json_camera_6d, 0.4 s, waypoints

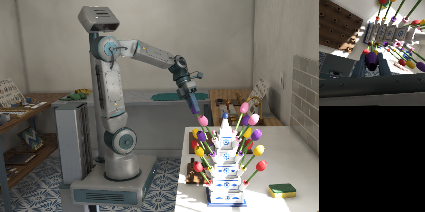R 159 18 1473, 36 92 -16, 31 -28 -91, 24. Base. Camera 1608, -4 -97 -23
{"arm": {"position": [0.159, 0.018, 1.473], "rotation": [0.882, -0.273, 0.384, 0.309, -0.282, -0.909], "gripper": 0.024}, "base": [0.000, 0.000, 0.000]}

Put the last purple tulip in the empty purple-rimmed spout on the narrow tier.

{"arm": {"position": [0.152, 0.019, 1.419], "rotation": [0.877, -0.283, 0.389, 0.292, -0.328, -0.898], "gripper": 0.021}, "base": [0.000, 0.000, 0.000]}
